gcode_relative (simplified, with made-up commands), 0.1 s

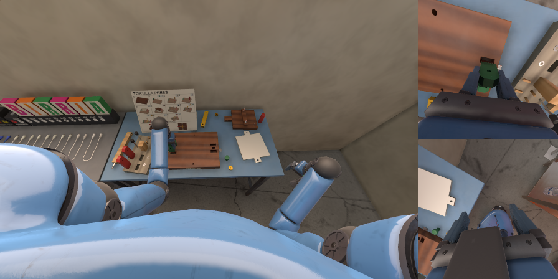R 382 -382 199, 21 -11 -97, -64 -77 -5, 94. L 488 320 106, 0 0 -100, -22 97 0, 39. Base. Camera 99 10 870, 53 8 -84, 16 -99 0

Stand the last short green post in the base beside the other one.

T2 G91 G1 X0.0 Y-0.8 Z-0.9 A0.0 B-0.1 C-0.2 S29.0
